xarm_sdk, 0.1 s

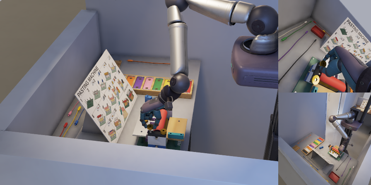R 458 156 145, 0 0 -100, 100 0 0, 9, tips 15 30 124, 16 64 125, 7 43 70, -10 40 62, -21 39 56. Base. Camera 208 1441 1156, 19 -82 -54, -98 -20 -3
arm.set_servo_cartesian([457.7, 156.1, 144.9, 179.9, 0.0, 90.1])
arm.set_gripper_position(80)
arm.move_thumb(15.3, 29.6, 124.0)
arm.move_index(15.7, 63.9, 125.1)
arm.move_middle(6.5, 43.5, 69.7)
arm.move_ring(-9.7, 40.1, 61.8)
arm.move_little(-20.8, 39.3, 56.1)
base.move(0.0, 0.0, 0.0)

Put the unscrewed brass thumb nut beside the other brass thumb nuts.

arm.set_servo_cartesian([473.8, 128.8, 149.4, 179.9, 0.1, 90.2])
arm.set_gripper_position(0)
arm.move_thumb(17.2, 48.1, 118.1)
arm.move_index(18.2, 46.0, 119.1)
arm.move_middle(6.5, 43.5, 66.7)
arm.move_ring(-9.7, 40.1, 58.8)
arm.move_little(-20.5, 39.8, 54.8)
base.move(0.0, -0.2, 0.0)
